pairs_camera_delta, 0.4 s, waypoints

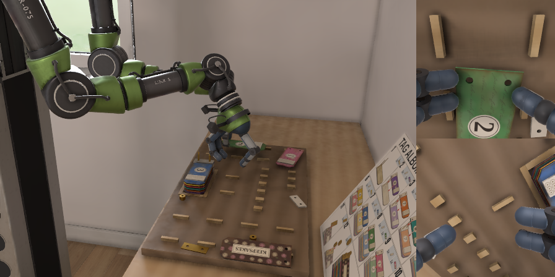R 61 62 1066, -1 93 37, -77 -25 59, 50, tips 0 -34 131, 12 33 132, -12 33 133. L 62 15 1395, 0 92 39, 30 -37 88, 45, tips 0 31 129, 12 -31 131, -12 -31 131. Base. Camera 583, 1 -93 -37

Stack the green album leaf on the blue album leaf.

R: position x=-1 y=+0 z=+0 grip=-1 thumb thumb_x=+0 thumb_y=+0 thumb_z=+0 index index_x=+0 index_y=+0 index_z=+0 middle middle_x=+0 middle_y=+0 middle_z=+0 | L: position x=-39 y=-17 z=-101 rotation rx=-0.5 ry=+39.3 rz=+15.8 grip=-15 thumb thumb_x=+0 thumb_y=-16 thumb_z=-7 index index_x=+0 index_y=+12 index_z=-4 middle middle_x=+0 middle_y=+12 middle_z=-4 | base forward=+0 left=+0 turn_left=+0.0
